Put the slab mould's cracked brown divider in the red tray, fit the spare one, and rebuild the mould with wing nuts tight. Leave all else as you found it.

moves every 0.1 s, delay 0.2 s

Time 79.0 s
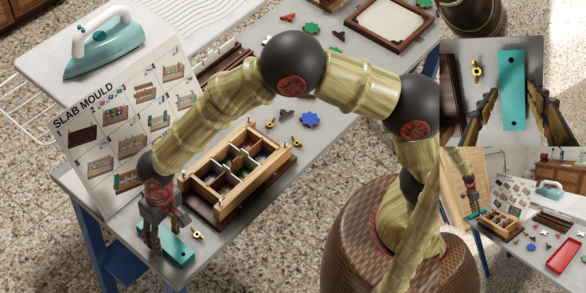C551 R468831448500600500432500426058e532679441

R502461500
R502451500500500500460
R504454503500500500460
R507465507500500500460
R517481518
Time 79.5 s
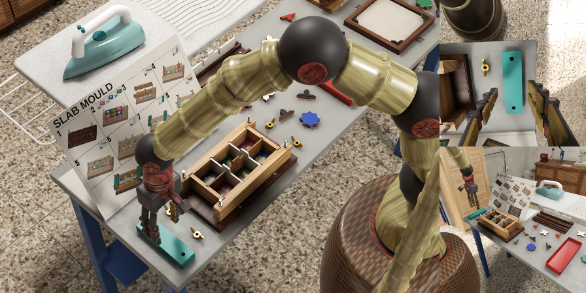C551 R468815448499600500432500426058e540671440

R527490532500500499460
R537496543500500499464
R543498549
R546499551500500500500
R546499551
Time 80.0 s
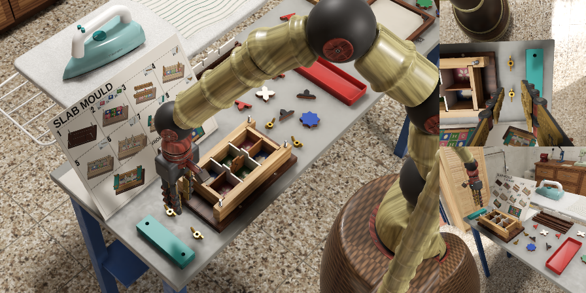C551 R482808465500600500432500426023e553663447

R543499549
R540500545
R531504535
R520509522
R509508510
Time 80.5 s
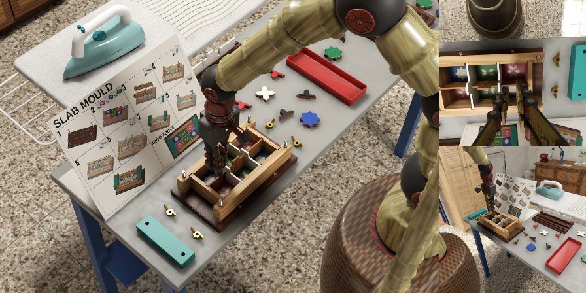C551 R503809489499600499432499426013e563660457

hold
R501499500
hold
hold
hold
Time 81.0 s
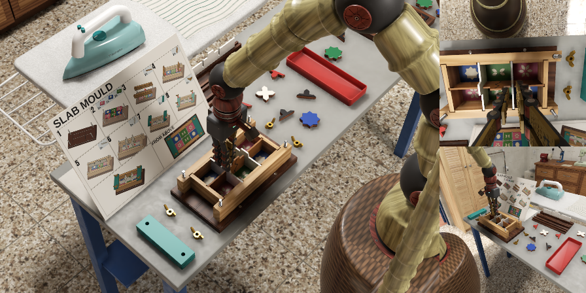C551 R505811491500600500432500426013e563661459

R502505500
R502512500
R502515500
R502512501500500500487
R502506501
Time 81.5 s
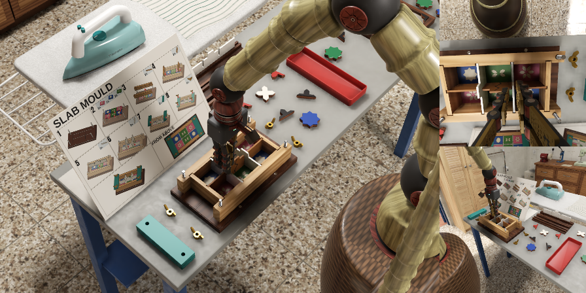C551 R505815491500600500432500426013e561662460

hold
hold
hold
hold
hold
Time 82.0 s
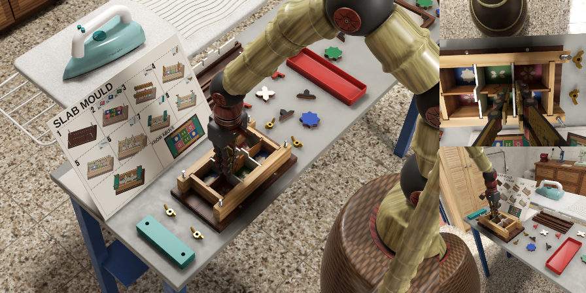C551 R505818492500600500432500426006e559664461

hold
hold
hold
R502497500
R502489500
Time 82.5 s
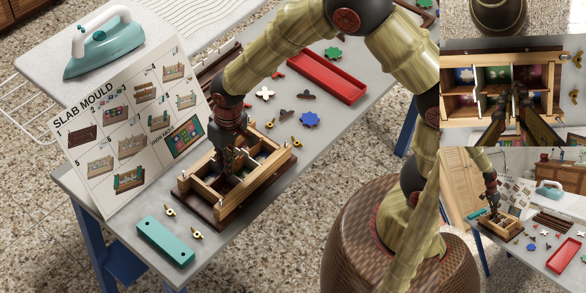C551 R505818491500600499432500426003e559664461

R502479500
R501473501
R501472500
R502472500
R501470501
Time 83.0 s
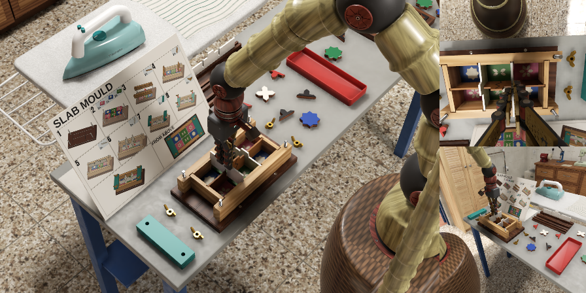C551 R505809492500600500432500426002e565659458

R502470505500498500500
R504474512500494500500
R508484528500486500500
R512493544500478500500
R515499557500472500500
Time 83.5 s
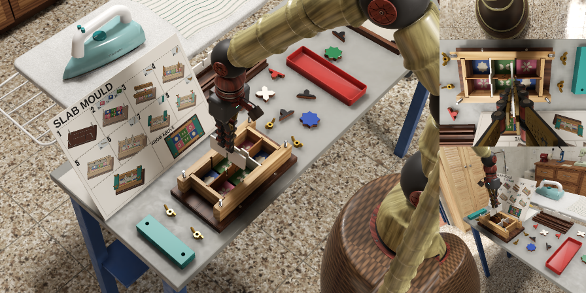C551 R506796495500600500437500422002e571655455

R516500563501469500500
R516500565502468500500
R517500565502467500500
R515501565502468500500
R512502565502469500500
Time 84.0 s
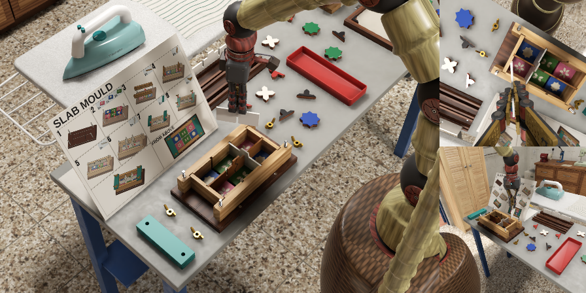C551 R513796526500600499485499401002e570658468

R504504565502467500500
R494508562501465500500
R479512553501464501500
R469516543502466501500
R468520530502472501500
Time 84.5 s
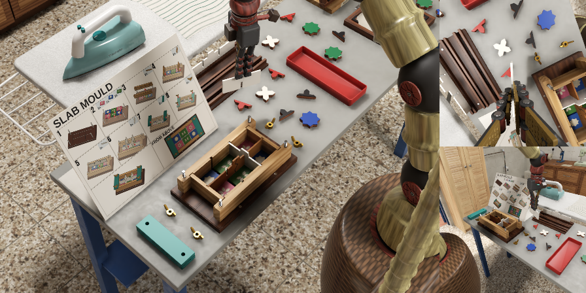C551 R514799559500600498544498410002e566669488

R474523520502480501500
R485525510502489501500
R493523504
R498514500
hold
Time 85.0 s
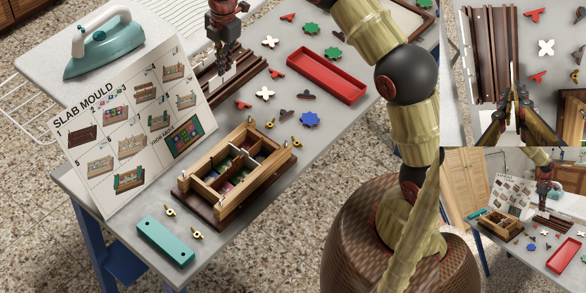C551 R502813573500600500574500433002e555686502

R500499498
hold
hold
hold
R500498499
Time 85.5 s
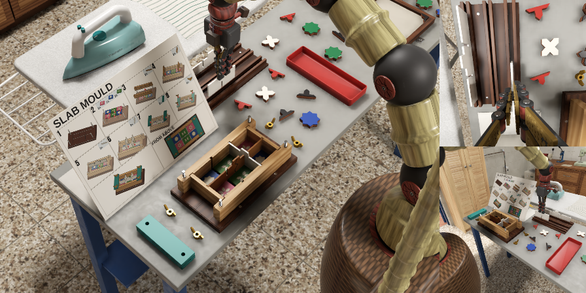C551 R502814572500600500574500432002e555686502

hold
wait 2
R501505499
R502512499
R502516499
R501513500
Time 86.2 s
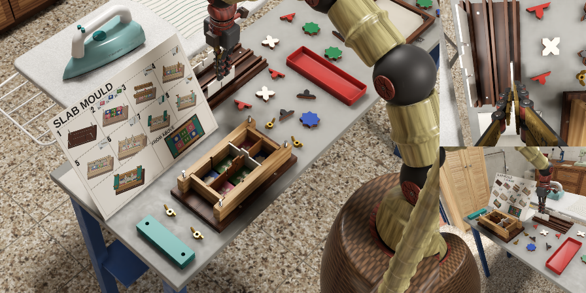C551 R502817572500600500574500432002e554688503

R501507499
hold
R501498499
hold
hold
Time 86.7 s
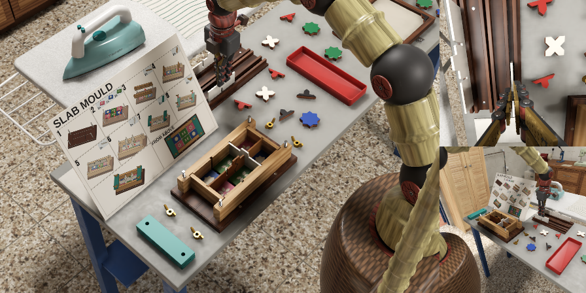C551 R502821572500600500574500432002e554690504

hold
R501498499500500500514
hold
hold
hold
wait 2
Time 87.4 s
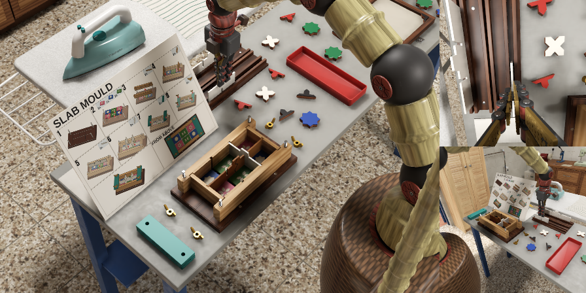C551 R502821572500600500574500432007e554690504

hold
hold
R501491499500501500500
R501478499500503500500
R501469497500508500500
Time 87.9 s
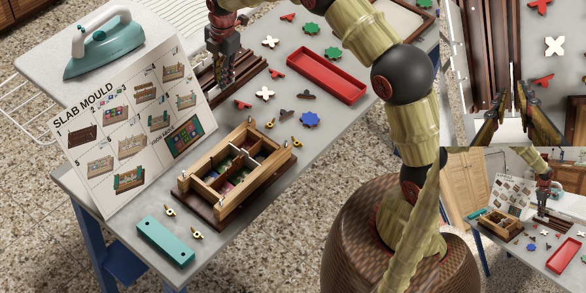C551 R502821572500600500574500432020e554689504

R504468494500515500500
R511476485500521500500
R520486471500526500500
R526494456499533500494
R527497444499540500500
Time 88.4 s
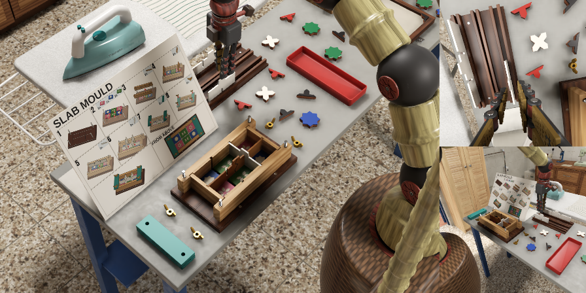C551 R504809570500600501558501419020e557681499

R522498437499542500500
R515499433499539499500
R509498432499536499500
R504499432498536499500
R502499433498535500500
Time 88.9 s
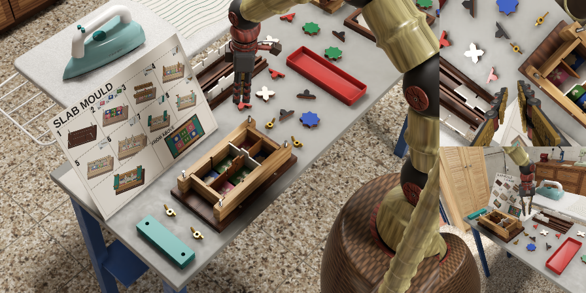C551 R515808541499600501495501400017e566667481

R502500437498533500500
R502503450499527500500
R501508468499519500500
R500509484498510500500
R501505495498504500500
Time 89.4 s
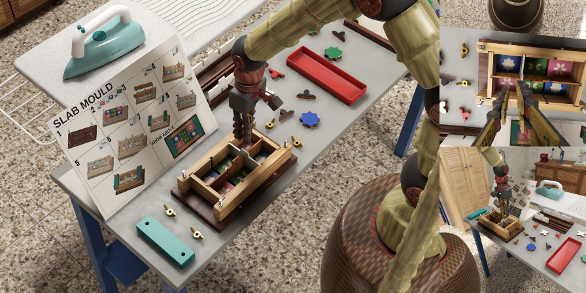C551 R517809507500600502437501422014e569659463

hold
R501498500
hold
hold
hold
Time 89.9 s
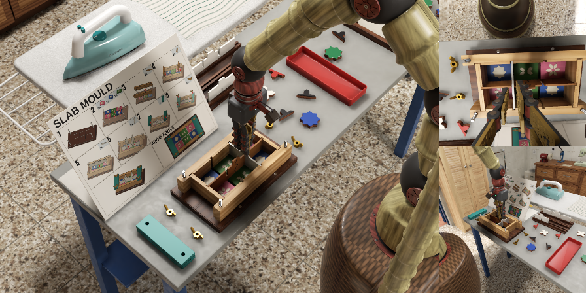C551 R517811504500600500432500427014e569660464

R502498501
R502498501
hold
hold
R501500500
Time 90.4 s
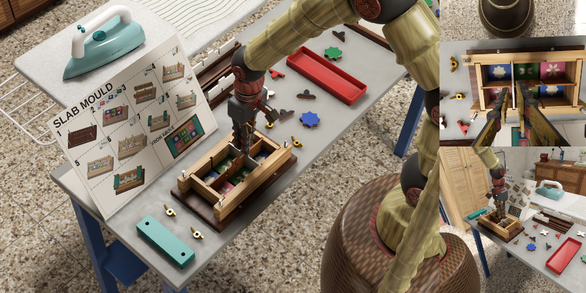C551 R517811504500600500432500426014e569660464

R501506500
R502512500
R502514499
R502512499500500500486
R502506500
R502502500
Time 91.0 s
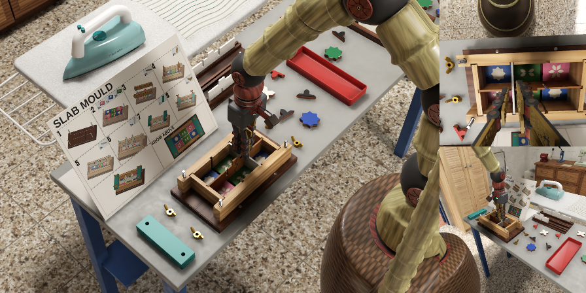C551 R517816504500600500432500426014e566662466

hold
hold
hold
hold
hold
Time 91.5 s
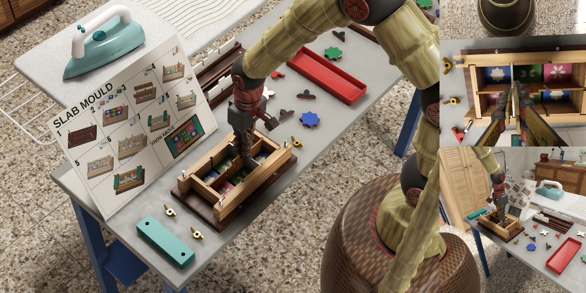C551 R517818504500600500432500426003e565663466

hold
hold
R501496500
R501488500
R502480500
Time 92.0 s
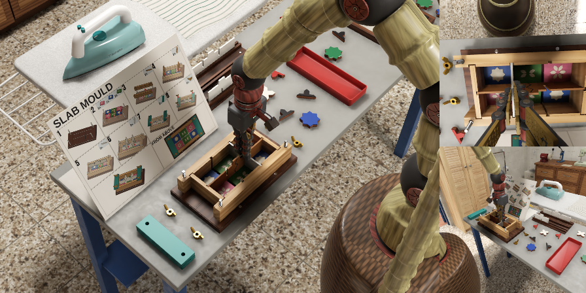C551 R517818504500600500432500426003e565663466

R502474499
R501472500
R501470500500500500500
R501470501
R502471505500498500500
